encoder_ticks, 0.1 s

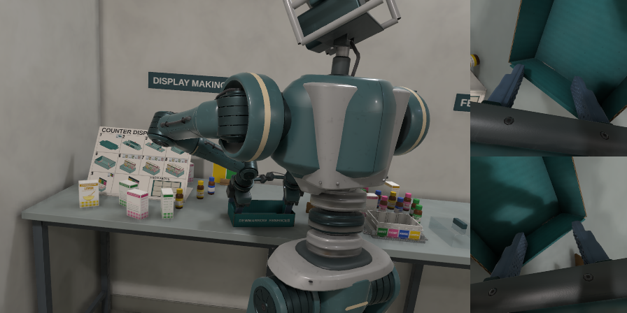R joints 91 29 -132 121 -140 74 -134, 404 -166 54, 47 -20 -86, 78 -37 51, 62. L joints 78 19 -115 104 36 -67 10, 458 26 47, 53 -7 -85, -84 9 -53, 64. Torso joints 494. Base. Camera -551 519 482, 88 -42 -21, -42 -91 7
3085,2375,548,3424,459,2893,526,62,2939,2261,744,3236,2455,1281,2165,64,494,0,0,2048

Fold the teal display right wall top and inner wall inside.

3063,2365,539,3397,457,2885,525,62,2928,2251,742,3207,2484,1290,2151,62,493,0,0,2048
